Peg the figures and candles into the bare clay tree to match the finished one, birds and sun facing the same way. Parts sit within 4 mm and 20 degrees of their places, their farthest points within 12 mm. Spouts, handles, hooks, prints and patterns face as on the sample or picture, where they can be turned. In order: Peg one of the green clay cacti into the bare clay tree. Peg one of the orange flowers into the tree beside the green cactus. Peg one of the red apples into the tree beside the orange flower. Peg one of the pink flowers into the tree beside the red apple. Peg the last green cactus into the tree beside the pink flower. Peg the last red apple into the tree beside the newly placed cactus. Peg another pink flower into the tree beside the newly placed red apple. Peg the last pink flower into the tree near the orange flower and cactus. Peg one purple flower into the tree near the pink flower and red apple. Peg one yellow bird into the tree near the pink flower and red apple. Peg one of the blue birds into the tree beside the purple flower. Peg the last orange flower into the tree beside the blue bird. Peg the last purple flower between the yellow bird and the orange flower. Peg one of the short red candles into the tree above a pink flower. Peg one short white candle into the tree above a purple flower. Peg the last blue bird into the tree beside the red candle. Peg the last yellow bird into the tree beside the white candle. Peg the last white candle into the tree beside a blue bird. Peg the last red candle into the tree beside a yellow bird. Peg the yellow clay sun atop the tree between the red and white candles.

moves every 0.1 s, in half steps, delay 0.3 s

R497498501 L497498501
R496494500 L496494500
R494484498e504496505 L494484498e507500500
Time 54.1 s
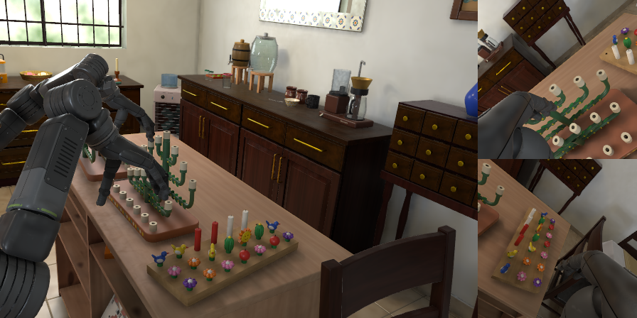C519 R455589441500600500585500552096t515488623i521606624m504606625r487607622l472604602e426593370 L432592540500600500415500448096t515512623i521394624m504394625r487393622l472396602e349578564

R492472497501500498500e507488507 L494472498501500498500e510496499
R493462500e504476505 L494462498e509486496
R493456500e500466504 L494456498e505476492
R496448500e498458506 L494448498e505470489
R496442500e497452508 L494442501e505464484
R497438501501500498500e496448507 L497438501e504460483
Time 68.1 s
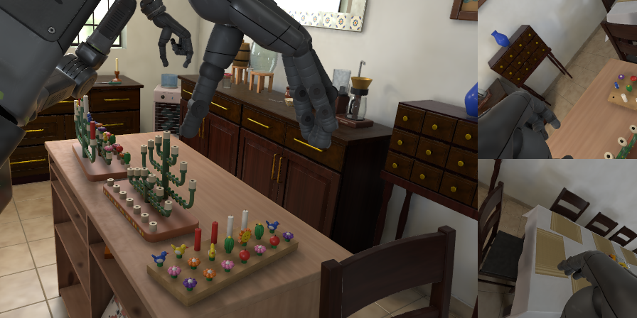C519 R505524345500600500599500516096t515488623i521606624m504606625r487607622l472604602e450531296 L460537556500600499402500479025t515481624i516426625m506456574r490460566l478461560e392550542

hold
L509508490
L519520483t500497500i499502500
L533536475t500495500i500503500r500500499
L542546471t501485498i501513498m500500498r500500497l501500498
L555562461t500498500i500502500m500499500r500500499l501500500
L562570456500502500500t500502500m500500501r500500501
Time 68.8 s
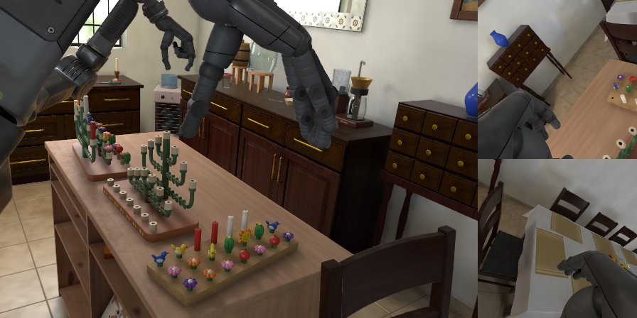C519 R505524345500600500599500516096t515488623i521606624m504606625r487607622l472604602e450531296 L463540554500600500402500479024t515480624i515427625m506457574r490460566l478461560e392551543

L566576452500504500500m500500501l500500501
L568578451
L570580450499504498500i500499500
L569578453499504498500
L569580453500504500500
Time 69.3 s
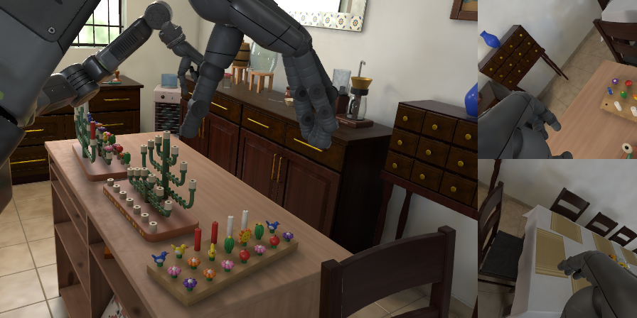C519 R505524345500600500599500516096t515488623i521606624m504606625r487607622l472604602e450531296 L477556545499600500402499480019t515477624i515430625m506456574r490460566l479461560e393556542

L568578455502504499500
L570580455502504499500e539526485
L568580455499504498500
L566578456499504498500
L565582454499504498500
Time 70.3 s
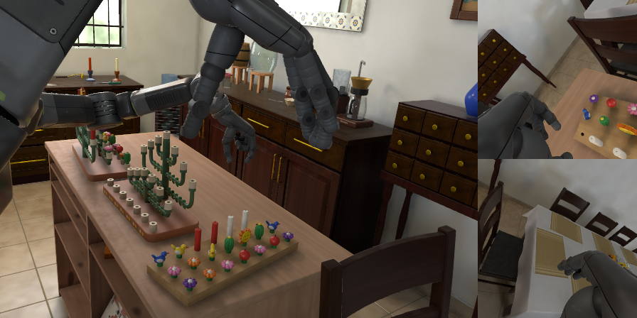C519 R505524345500600500599500516096t515488623i521606624m504606625r487607622l472604602e450531296 L511597523499600500401499487020t515477624i515429625m506456574r490460566l479461560e413571534

L546584469
L533578475
L523568482
R497498499 L511550491
L505534496
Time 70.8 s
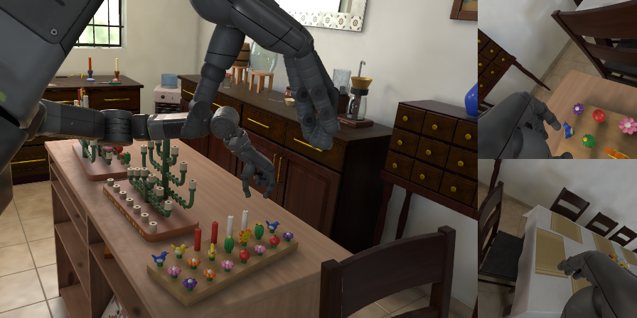C519 R505524345500600500599500516096t515488623i521606624m504606625r487607622l472604602e450531296 L525619514499600499401499489020t515477624i515429625m506456574r490460566l479461560e424580525

L500516500
hold
L498498501
hold
hold
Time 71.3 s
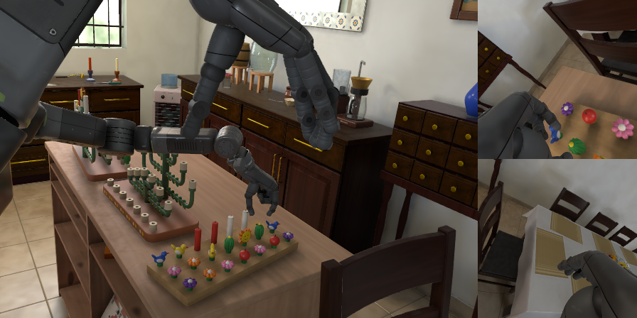C519 R505524345500600500599500516096t515488623i521606624m504606625r487607622l472604602e450531296 L528629512500600500401500489020t515477624i515429625m506456574r490460566l479461560e426585521

hold
hold
hold
L496496502
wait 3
L500510500
L500524500
L499538498e502508495
L499540498
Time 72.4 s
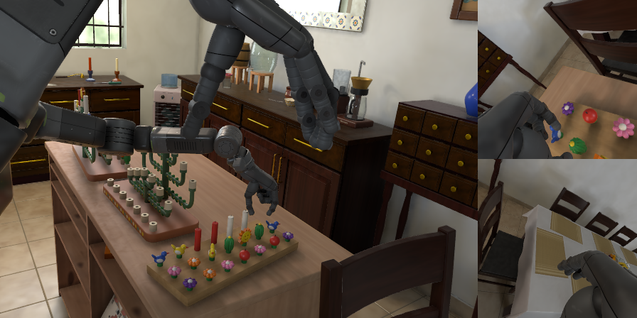C519 R505524345500600500599500516096t515488623i521606624m504606625r487607622l472604602e450531296 L528629512500600500401500489020t515477624i515429625m506456574r490460566l479461560e426585521

L499540498
L497538499
L497528499502500499500
L497520499t500498500i500502500
L500510500t500496500i500504500
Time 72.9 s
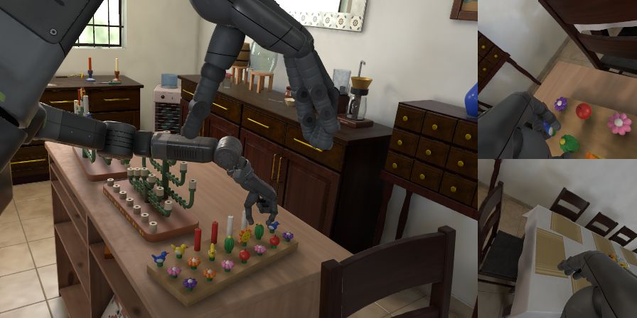C519 R505524345500600500599500516096t515488623i521606624m504606625r487607622l472604602e450531296 L528637512500600500401500489020t515477624i515429625m506456574r490460566l479461560e426588520

hold
L498498501t500496500i500504500
Li500504500
Lt500497500i500504500
L498496501t500497500i500504500
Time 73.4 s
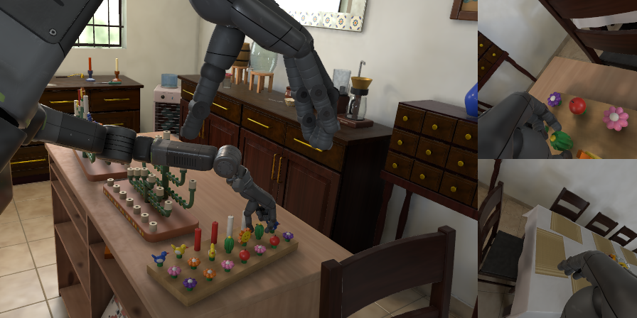C519 R505524345500600500599500516096t515488623i521606624m504606625r487607622l472604602e450531296 L528642512500600500401500489015t515474624i516432625m506456574r490460566l479461560e426590519

L498484501t500497500i500502500
L498468501t500498499i500503499r500500499
L494454501t500494499i500507498m500500498r500500498l500500498
L486450502500498500500t500490497i501511496m500500497r500500497l501500497
L470444506500496500500t501490497m500500497r500500497
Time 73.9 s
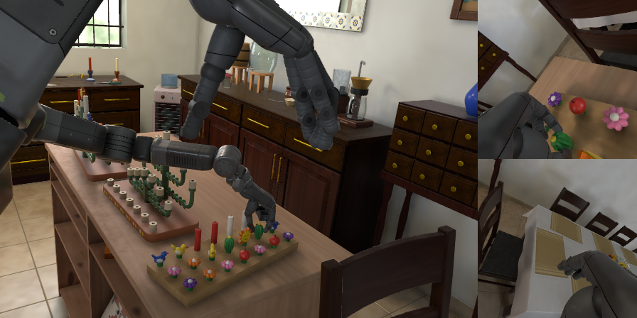C519 R505524345500600500599500516096t515488623i521606624m504606625r487607622l472604602e450531296 L528642512500600500401500489011t515471624i516435626m506456574r490460566l479461560e426590519

L453436512500492500500t501489497i502510497m500500497r500500497l501499497
L435428517500488500500m500500497r500500497
L424426520498486501500m500500497r500500497l500500498
L414422524498482501500m500500497r500500497l500500498
L408426524499480503500e431460547
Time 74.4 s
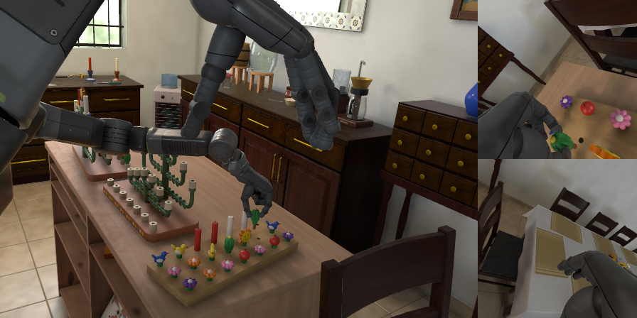C519 R505524345500600500599501516096t515488623i521606624m504606625r487607622l472604602e450531296 L524629513500600501401500486009t515471624i515437625m506456571r490460563l479461557e422586524

L407428527501478502500m500500497r500499497l500499498
L404432530501478502500
L402438531498476501500m500500497l500499498
L400444535498474501500
L399452539498472501500m500499498r499499499
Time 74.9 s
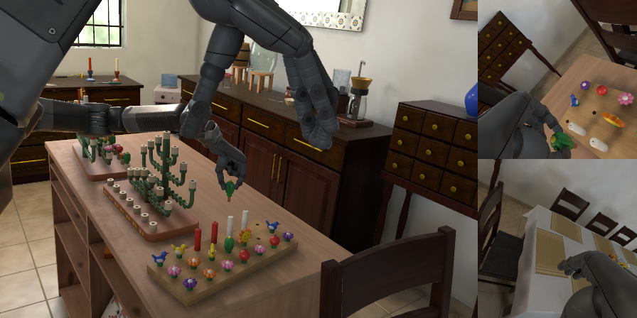C519 R505524345500600500599500516096t515488623i521606624m504606625r487607622l472604602e450531296 L503612519500600501404500471009t515471624i516437625m507456567r490460559l479460553e406577536

L397460544499472503500
L395470550499472503500
L394480552501470502500r500499499l500499499
L396490556500470500500
L398500557500472500500
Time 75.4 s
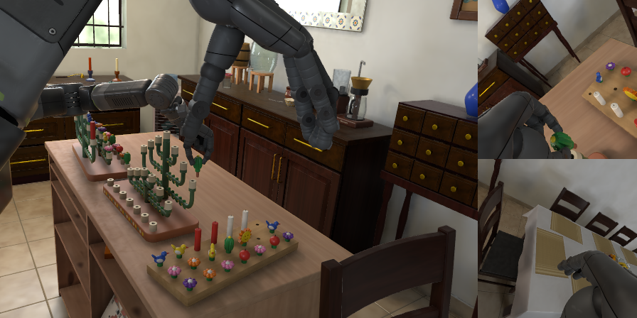C519 R505524345500600500599500516096t515488623i521606624m504606625r487607622l472604602e450531296 L479599528500600500413500451010t515471624i516437625m507455563r490458557l478459552e385566543

L399508559498472501500e401418473
L401516562498470501500
L405520563498470501500
L406524565501472502500
L410528563501474502500
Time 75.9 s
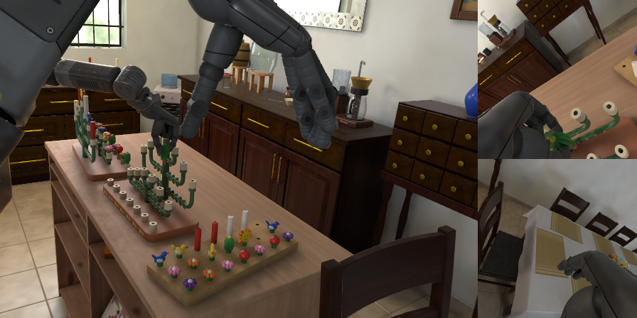C519 R505524345500600500599500516096t515488623i521606624m504606625r487607622l472604602e450531296 L454598542500600500427500431010t515471624i516437625m507455563r490458556l478458551e358546541

L411534567500474500500
L416540569500474500500
L422546571500476500500
L424552572501478502500
L429556572501480502500
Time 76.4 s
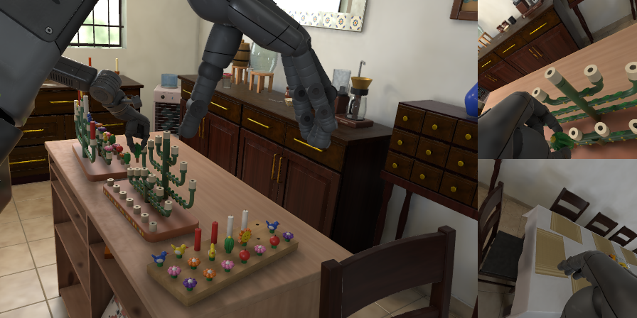C519 R505524345500600500599500516096t515488623i521606624m504606625r487607622l472604602e450531296 L431604558500600499446499416010t515471624i516437625m507455563r490458556l478458551e342532532

L432558569501482502500
L438558564502484499500
L449554553502488499500
L461548541500490500500
L476538526501494502500
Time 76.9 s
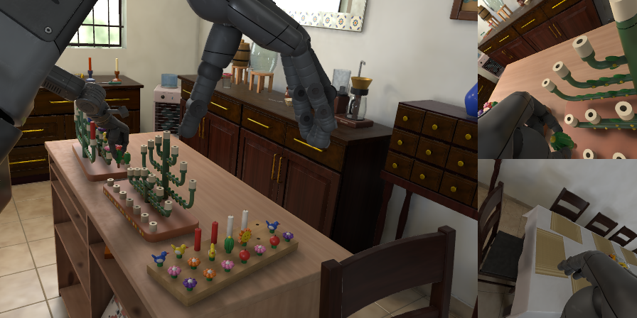C519 R505524345500600500599500516096t515488623i521606624m504606625r487607622l472604602e450531296 L412618576500600499462499407010t515471624i516437625m507455563r490458556l478458551e338530529

L487528514501496502500
L495516504
hold
hold
hold
